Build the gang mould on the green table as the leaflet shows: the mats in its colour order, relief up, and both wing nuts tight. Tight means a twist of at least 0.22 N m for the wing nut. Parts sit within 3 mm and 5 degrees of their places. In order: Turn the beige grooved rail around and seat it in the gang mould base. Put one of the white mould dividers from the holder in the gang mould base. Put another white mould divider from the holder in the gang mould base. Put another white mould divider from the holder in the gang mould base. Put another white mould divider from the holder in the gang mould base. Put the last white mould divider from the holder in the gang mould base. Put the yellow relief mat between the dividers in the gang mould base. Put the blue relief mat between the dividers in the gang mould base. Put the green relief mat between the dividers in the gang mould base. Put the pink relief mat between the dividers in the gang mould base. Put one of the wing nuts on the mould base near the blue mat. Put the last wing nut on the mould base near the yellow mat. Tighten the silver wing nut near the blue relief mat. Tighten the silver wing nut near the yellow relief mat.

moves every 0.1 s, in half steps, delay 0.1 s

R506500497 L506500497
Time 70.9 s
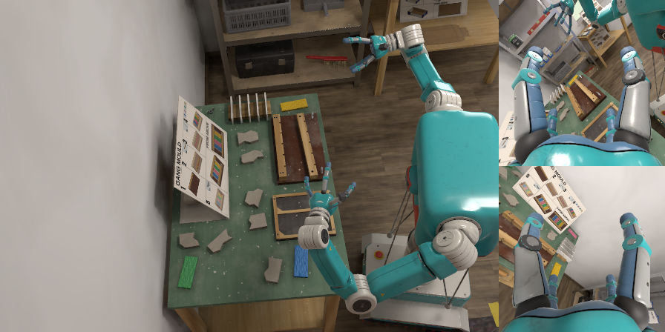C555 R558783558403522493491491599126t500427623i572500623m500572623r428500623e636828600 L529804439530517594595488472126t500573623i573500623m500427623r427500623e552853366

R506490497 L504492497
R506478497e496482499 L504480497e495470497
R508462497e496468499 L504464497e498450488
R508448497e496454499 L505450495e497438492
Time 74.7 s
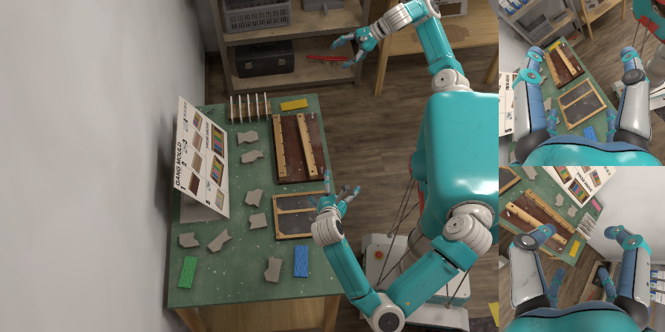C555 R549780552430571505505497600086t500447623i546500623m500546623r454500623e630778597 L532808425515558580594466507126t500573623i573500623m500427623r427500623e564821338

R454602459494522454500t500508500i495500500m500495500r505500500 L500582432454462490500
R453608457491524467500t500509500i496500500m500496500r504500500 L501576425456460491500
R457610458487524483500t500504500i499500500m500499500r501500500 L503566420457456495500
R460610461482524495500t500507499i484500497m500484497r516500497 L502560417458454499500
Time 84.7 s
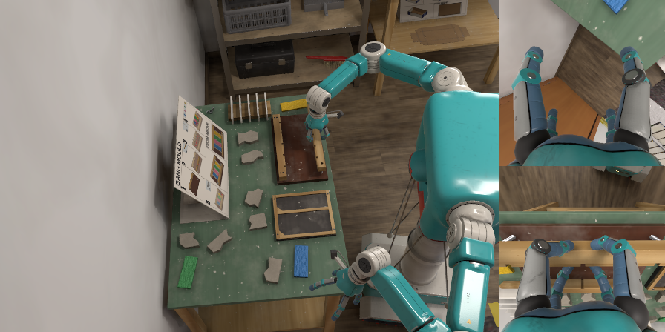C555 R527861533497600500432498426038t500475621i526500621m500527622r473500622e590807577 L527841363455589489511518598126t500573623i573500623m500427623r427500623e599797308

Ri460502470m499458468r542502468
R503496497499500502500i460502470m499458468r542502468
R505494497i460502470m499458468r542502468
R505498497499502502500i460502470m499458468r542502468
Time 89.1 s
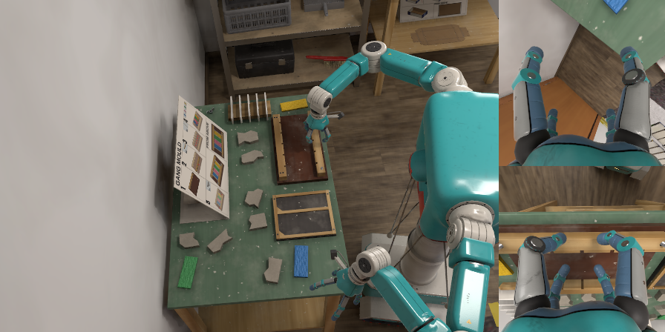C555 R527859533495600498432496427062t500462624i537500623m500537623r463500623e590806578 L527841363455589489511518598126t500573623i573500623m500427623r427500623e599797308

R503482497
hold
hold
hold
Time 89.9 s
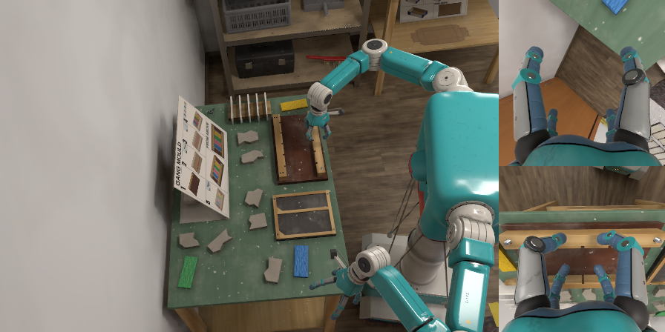C555 R529858535495600499430496428062t500462624i537500623m500538623r463500623e593805580 L525841365455589490513518597126t500573623i573500623m500427623r427500623e596797310

L503500495 B499501442
R506498500 L504500494501500502500 B496502429
B494504420
L503498492 B493506415
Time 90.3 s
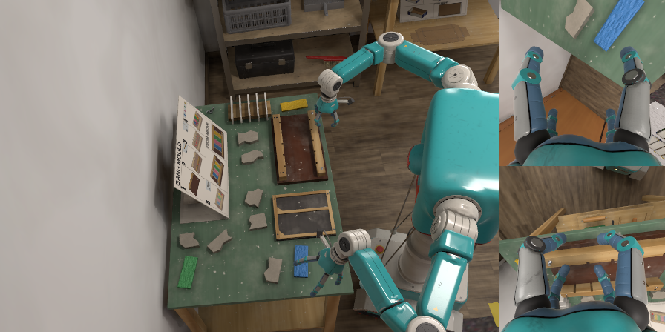C555 R546858556495600499419496442062t500462624i537500623m500538623r463500623e617805588 L511842390454589498531518593126t500573623i573500623m500427623r427500623e570797322

B495504427
B500499439
L470512510 B503497427
R490506507 L488504511 B508496416
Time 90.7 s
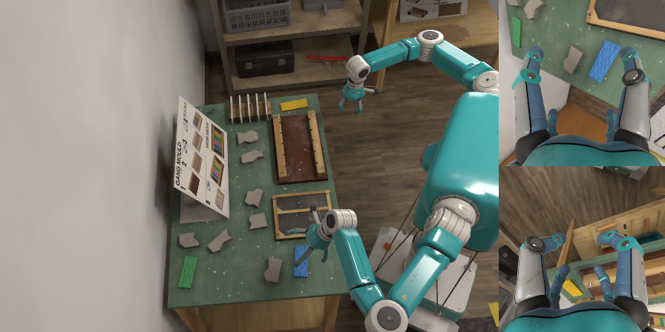C555 R571858569495600500408496460062t500462624i537500623m500538623r463500623e645806585 L502842412454588508549518585126t500573623i573500623m500427623r427500623e544801338

L505494506500502500500 B507492435
B503488461
B501485473
R501496496 B500484477
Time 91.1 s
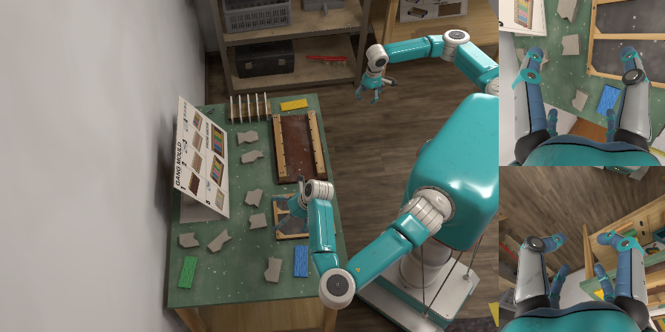C555 R586858578495600501404496474062t500462624i537500623m500538623r463500623e662806583 L495842434456589515562518576126t500573623i573500623m500427623r427500623e525801354

L504496498 B500483484
R499498499 L501498493 B505482491
R500496497 L501498493 B514482495
B526481513
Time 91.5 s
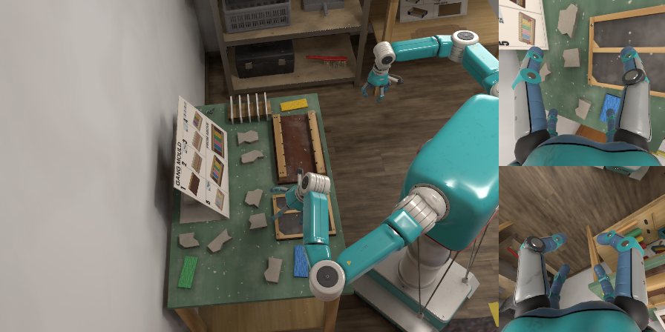C555 R593857583495600502402496481062t500462624i537500623m500538623r463500623e667806583 L493841444457588518567518572126t500573623i573500623m500427623r427500623e517801363

R492504507 L492502509498498499500 B537482524
B546483526
B553484528
L503496497 B559486530
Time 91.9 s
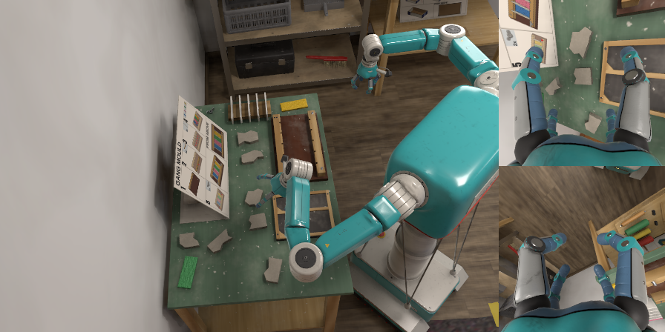C555 R579858597495600502402496481062t500462624i537500623m500538623r463500623e653806596 L479841458457589518566518573126t500573623i573500623m500427623r427500623e503801377

B564487532
R497500500 B567489534
B566490534
B564492533
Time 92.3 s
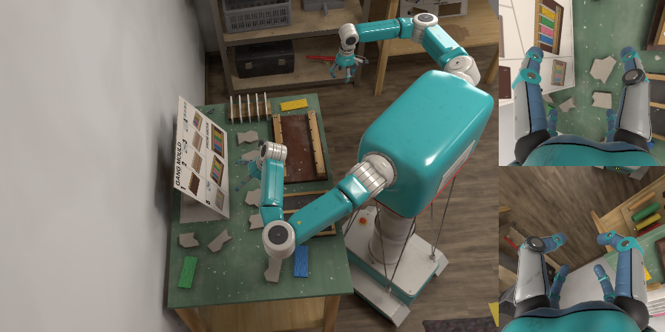C555 R557858616496600501402496479062t500462624i537500623m500538623r463500623e632806616 L459842476457589517565518574126t500573623i573500623m500427623r427500623e485801395

L504496495 B560493532
B554494532
B546495531
B536496530
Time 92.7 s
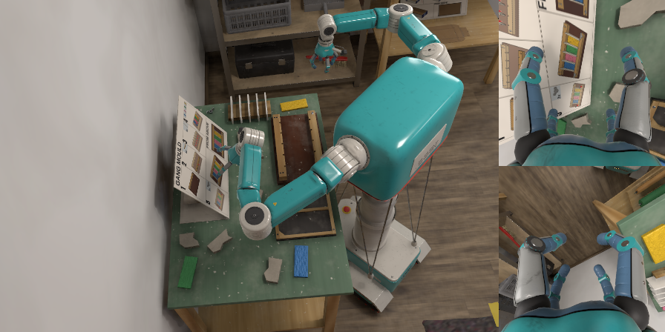C555 R538858633496600501403496478062t500462624i537500623m500538623r463500623e614806632 L442842491457589516564518574126t500573623i573500623m500427623r427500623e470801409

B525497529
B513497527
B505498522
B501499519
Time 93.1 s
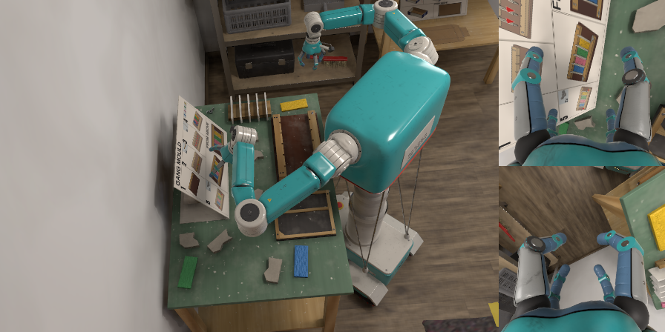C555 R528858633495600501404496473062t500462624i537500623m500538623r463500623e603806638 L440841487456589514560518578126t500573623i573500623m500427623r427500623e470801408

B499499527
R499498499 B497500537
B496501546
B496503554
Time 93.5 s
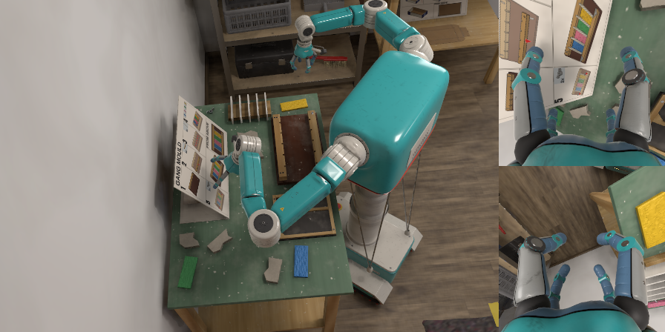C555 R517858627495600501407496463062t500462624i537500623m500538623r463500623e590806640 L444841472455589509552518584126t500573623i573500623m500427623r427500623e483801397

R500498500500498500500 L502498499 B495504563
L500498497 B495506571
B495508576
R499498498 B494510579
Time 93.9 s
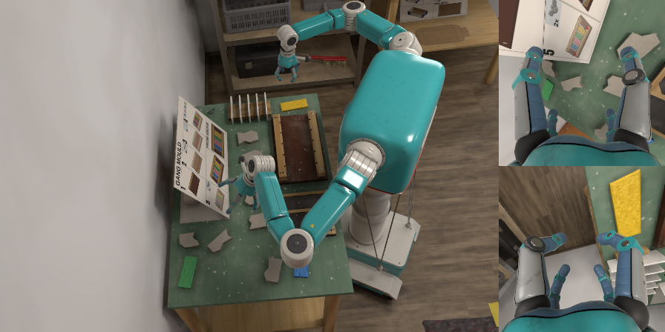C555 R497858612495600500416496445062t500462624i537500623m500538623r463500623e567806638 L456841446454589501535518592126t500573623i573500623m500427623r427500623e508801379

L500498500 B494512582
B495514583
B495516578
B493518567
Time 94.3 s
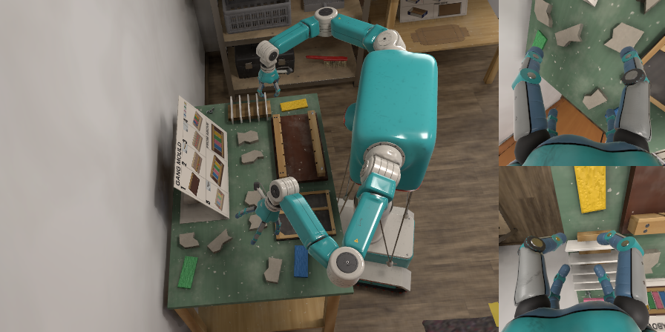C555 R476858590496600499431496428062t500462624i537500623m500538623r463500623e538806631 L474842419455589490514518598126t500573623i573500623m500427623r427500623e540801366

B493521560
B493523553
R500498498 L498500498 B494525541
B494527530
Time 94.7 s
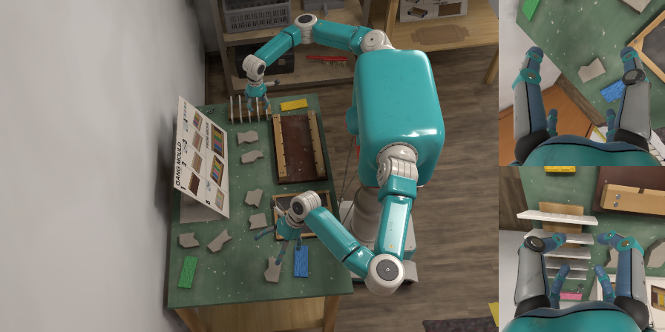C555 R466858573496600498442496418062t500462624i537500623m500538623r463500623e521806624 L488842404457589484499518598126t500573623i573500623m500427623r427500623e562801362

R502496502 L500496502 B495528517
R504496503 L500496502
hold
hold
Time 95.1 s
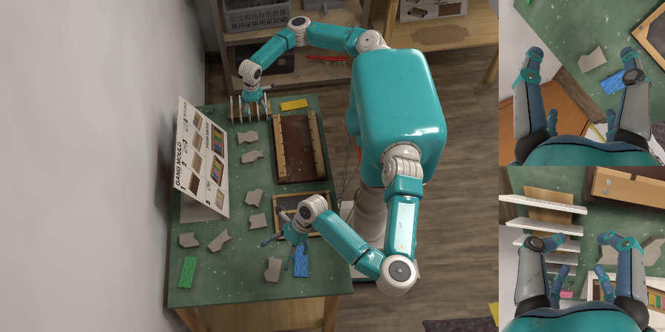C555 R465858570496600498445496417062t500462624i537500623m500538623r463500623e518806623 L491842402457589482496518598126t500573623i573500623m500427623r427500623e566801361

hold
R500498500
hold
hold
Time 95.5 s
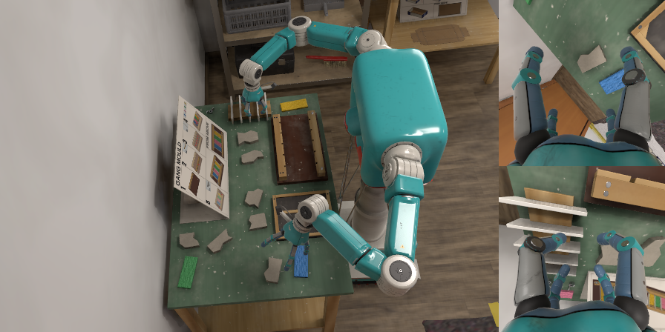C555 R465858571496600498445496417062t500462624i537500623m500538623r463500623e518806623 L492842402457589482496518598126t500573623i573500623m500427623r427500623e566801361

B502500500
B508500499
B511500501
B508500498
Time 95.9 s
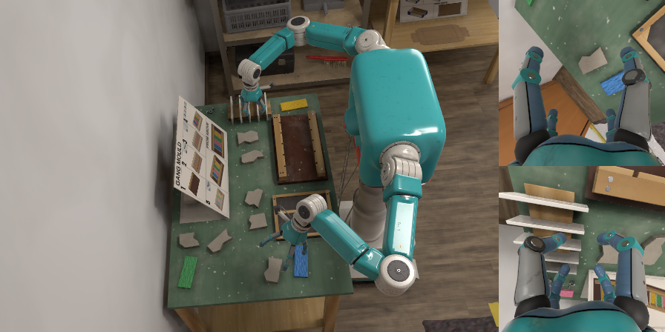C555 R461858569496600498446496416062t500462624i537500623m500538623r463500623e514806622 L490842401458589482495518598126t500573623i573500623m500427623r427500623e565801361

hold
hold
hold
hold
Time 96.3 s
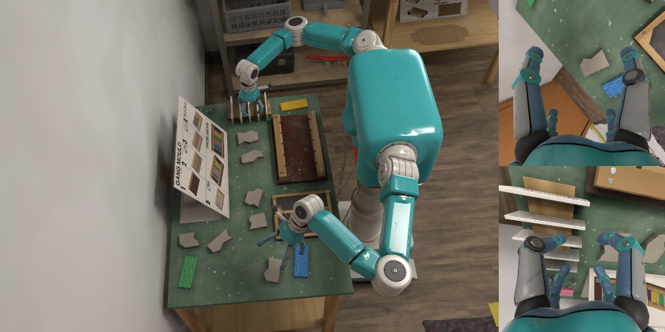C555 R462858571496600498445496417062t500462624i537500623m500538623r463500623e515806623 L488841402457589482496518598126t500573623i573500623m500427623r427500623e563801361

hold
hold
hold
hold
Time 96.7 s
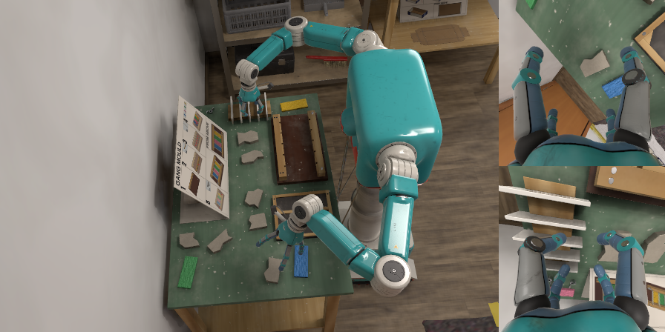C555 R462858571496600498445496417062t500462624i537500623m500538623r463500623e515806623 L488841402457589482496518598126t500573623i573500623m500427623r427500623e562801361

hold
R504492504500490500500t500507499i494500500m500494500r506500500
R511486509502476500500t500513499i488500500m500488500r512500500
R516486516502462502500t500513500i488500500m500488500r512500500
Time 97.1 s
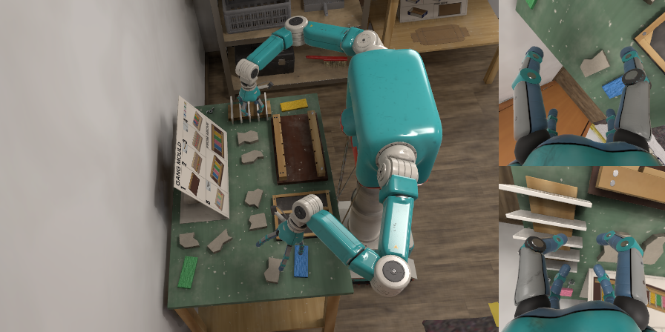C555 R462857572496600498452496413052t500468623i533500623m500533623r467500623e516805624 L488841402457589482496518598126t500573623i573500623m500427623r427500623e562801361

R518492520502452502500t500512500i488500500m500488500r512500500
R523494524502442502500t500503500i495500499m500495499r505500499
R525496523502436502500t500514494i479500491m500479491r522500491
R527496525502434500500t500503500i495500500m500495500r504500500
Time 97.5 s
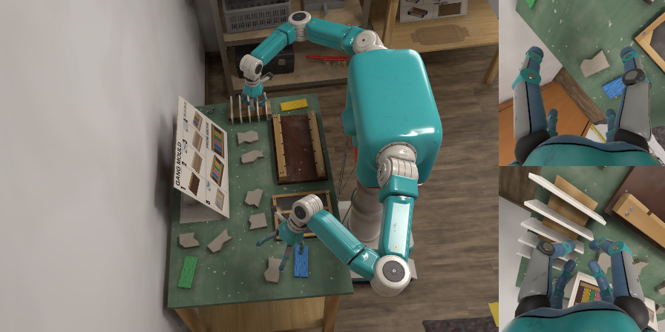C555 R467856576495600498491498400027t500480622i520500621m500520621r481500621e520804629 L488841402457589482496518598126t500573623i573500623m500427623r427500623e562801361

R525498525504434500500t500511495i485500493m500485493r515500493
R525498525504434500500t500497503i505500504m500505504r494500504
R525498525504434498500t500506497i491500496m500491496r509500496
R525500525502436496500t500495503i507500504m500507504r493500504
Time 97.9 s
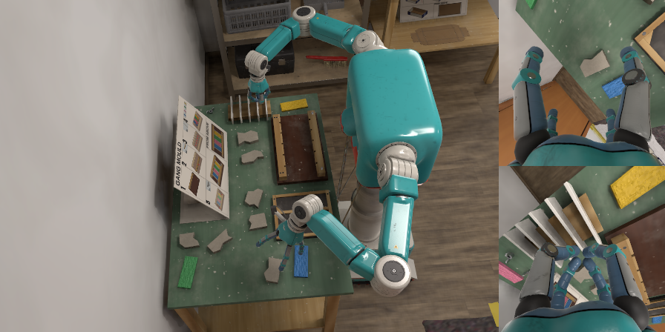C555 R472856582496600499540501408014t500485621i512500620m500513620r487500620e524802634 L488841402457589482496518598126t500573623i573500623m500427623r427500623e562801361

R523504524502440496500i506500503m500506503r494500503
R518510518502450498500
R514518515500462498500
R509526509500478500500
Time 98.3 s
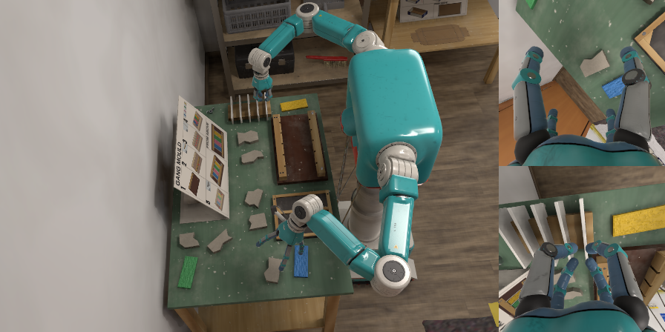C555 R476859586499600499571500429023t500482623i518500623m500518623r482500623e528802637 L488841402457589482496518598126t500573623i573500623m500427623r427500623e562801361

R504530504500492500500
R502518500500498500500i501500500
hold
R502498500
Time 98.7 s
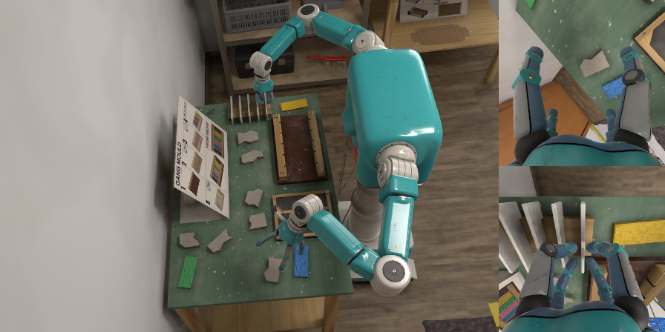C555 R476863587499600499573500432023t500482623i519500623m500518623r482500623e528804637 L487842402457589482496518598126t500573623i573500623m500427623r427500623e562801361

hold
R502500500
R502514502
R504528502502500500500
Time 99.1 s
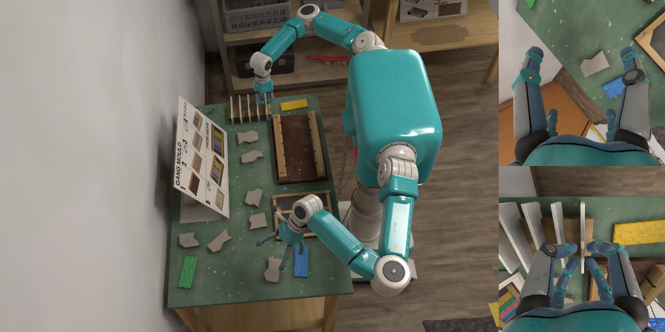C555 R476866587499600500573500432023t500482623i519500623m500518623r482500623e528805637 L488841402457589482496518598126t500573623i573500623m500427623r427500623e562801361

R504532502
R502528500
R502516500
hold
